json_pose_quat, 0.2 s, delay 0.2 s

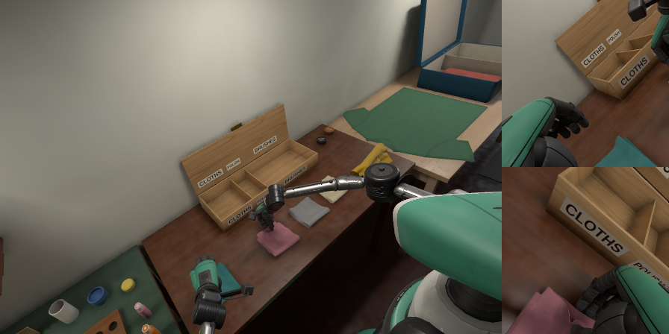R 618 -15 829, -24 1 -97, 97 0 -24, 17, tips 15 31 125, 21 62 126, 4 63 126, -13 63 121, -28 65 109. L 542 268 928, 34 -13 -93, -88 31 -37, 69, tips 15 -5 124, 21 -89 126, 4 -89 126, -13 -90 122, -27 -92 108. Base. Camera 97 329 1692, 65 -40 -65, -62 -77 -15
{"right": {"position": [0.618, -0.015, 0.829], "rotation": [0.088, -0.702, -0.702, 0.083], "gripper": 0.017, "thumb": [0.015, 0.031, 0.125], "index": [0.021, 0.062, 0.126], "middle": [0.004, 0.063, 0.126], "ring": [-0.013, 0.063, 0.121], "little": [-0.028, 0.065, 0.109]}, "left": {"position": [0.542, 0.268, 0.928], "rotation": [0.104, -0.566, 0.803, -0.154], "gripper": 0.069, "thumb": [0.015, -0.005, 0.124], "index": [0.021, -0.089, 0.126], "middle": [0.004, -0.089, 0.126], "ring": [-0.013, -0.090, 0.122], "little": [-0.027, -0.092, 0.108]}, "base": [0.000, 0.000, 0.000]}

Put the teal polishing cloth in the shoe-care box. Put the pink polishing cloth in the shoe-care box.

{"right": {"position": [0.629, -0.016, 0.840], "rotation": [0.043, -0.699, -0.712, 0.042], "gripper": 0.023, "thumb": [0.015, 0.026, 0.125], "index": [0.021, 0.067, 0.126], "middle": [0.004, 0.067, 0.126], "ring": [-0.013, 0.067, 0.122], "little": [-0.028, 0.070, 0.109]}, "left": {"gripper": 0.070, "thumb": [0.015, -0.004, 0.124]}}
